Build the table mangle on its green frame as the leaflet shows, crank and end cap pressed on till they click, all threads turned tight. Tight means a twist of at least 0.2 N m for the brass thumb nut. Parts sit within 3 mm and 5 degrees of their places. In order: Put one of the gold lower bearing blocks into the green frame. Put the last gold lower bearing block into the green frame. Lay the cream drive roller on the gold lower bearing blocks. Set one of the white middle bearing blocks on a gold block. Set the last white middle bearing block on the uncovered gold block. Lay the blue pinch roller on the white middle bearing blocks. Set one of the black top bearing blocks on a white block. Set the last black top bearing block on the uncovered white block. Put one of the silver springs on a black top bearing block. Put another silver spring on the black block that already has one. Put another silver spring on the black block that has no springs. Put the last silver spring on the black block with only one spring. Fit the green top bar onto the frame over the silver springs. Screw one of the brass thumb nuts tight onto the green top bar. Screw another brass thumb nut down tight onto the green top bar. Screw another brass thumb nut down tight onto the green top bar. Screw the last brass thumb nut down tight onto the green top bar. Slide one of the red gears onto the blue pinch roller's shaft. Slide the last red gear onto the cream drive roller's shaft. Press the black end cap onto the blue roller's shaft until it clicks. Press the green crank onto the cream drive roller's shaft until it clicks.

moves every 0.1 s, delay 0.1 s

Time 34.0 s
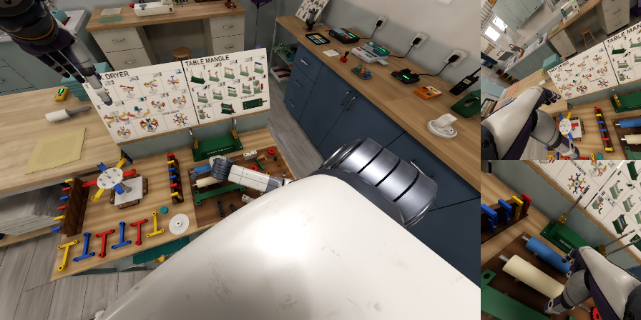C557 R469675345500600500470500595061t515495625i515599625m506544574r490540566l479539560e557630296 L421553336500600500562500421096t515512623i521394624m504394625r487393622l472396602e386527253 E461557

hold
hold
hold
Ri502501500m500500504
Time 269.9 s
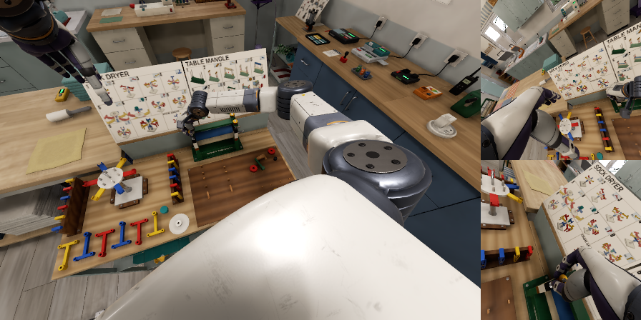C557 R439643382499600500417499555000t521544621i523554623m506563626r490542556l478542551e540577353 L421553336500600500562500421096t515512623i521394624m504394625r487393622l472396602e386527253 E461557

Rt498519490i498490496m499482491
Rt498513494
Rt498509496m498488494
R510500505t498506497i498487495m498489494
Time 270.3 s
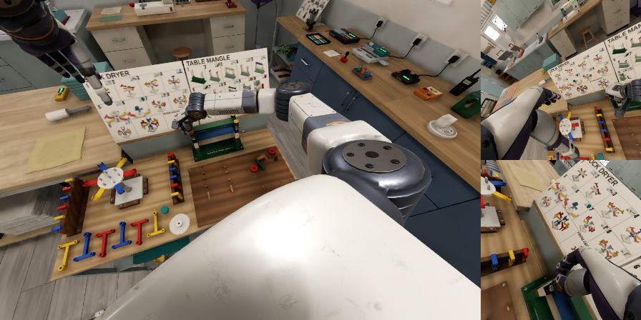C557 R439643382498600500420499560000t520552617i523558625m506557624r490543556l478542551e540577353 L421554336500600500562500421096t515512623i521394624m504394625r487393622l472396602e387527253 E461557

Rt497502499i498489496m499492496r500499501l500500501
Rt496489504i499498499m500501499r500498504l501499504
Rt494476506i500507500m501509501r500497508l501498507
Rt494473507i500510500m501512501r500499506l500498504
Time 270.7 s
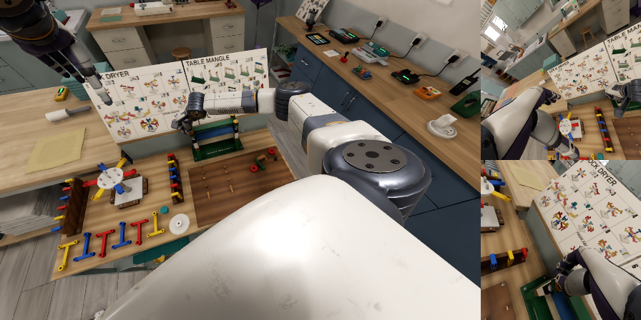C557 R439643383499600500420499560000t522552617i523560625m506558624r490542558l478541553e540577353 L421554336500600500562500421096t515512623i521394624m504394625r487393622l472396602e387527253 E461557

Rt492468507m500511502r500499503
Rt489464508m500505501r500500502l500500502
Rt487460507r500500502
Rt485458506r500500502
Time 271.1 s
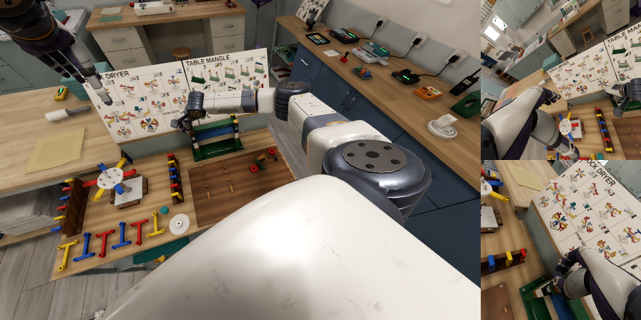C557 R438642383499600500420499560018t522536622i523569625m506569625r490540564l478540558e540577353 L421554336500600500562500421096t515512623i521394624m504394625r487393622l472396602e387527253 E461557

R511505503500501498500t484464502r500500502l500500501
R503501502t497497500
R500502500499491499500t504514500e500490503
R499502499499477499500t507519500l501499501
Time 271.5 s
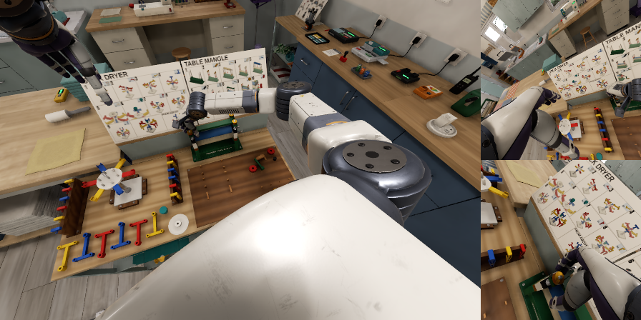C557 R440643383500600500420500560046t509507625i523569625m506568625r490540566l478540559e538577352 L421553335500600500561500421096t515512623i521394624m504394625r487393622l472396602e385527252 E461557

R500502499500469499500t505514499
R501501499500467500500t502507500
R501501500499467500500t501503500m500503501
R500501501499468501500
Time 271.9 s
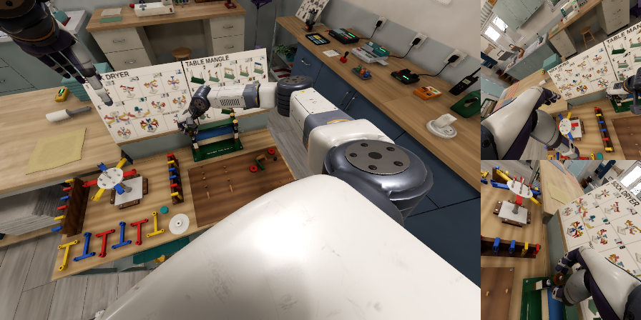C557 R441643383501600500402501520029t515524624i523569625m506568625r490540566l479539560e539574354 L421554336500600500562500421096t515512623i521394624m504394625r487393622l472396602e386527253 E461557

R499501500500478501500m500501500
R499500499
Rm500499500
hold
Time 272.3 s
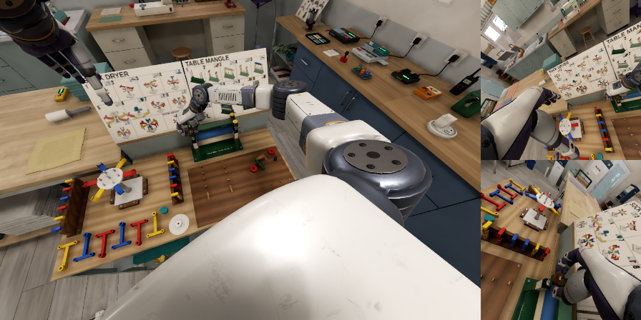C557 R441644383500600500400500495029t515525624i523569625m506569625r490540566l479539560e536576353 L421554335500600500562500421096t515512623i521394624m504394625r487393622l472396602e386527252 E461557

hold
hold
Rt500511500i500490500m500489500
Rt500504499i500499500m500498499
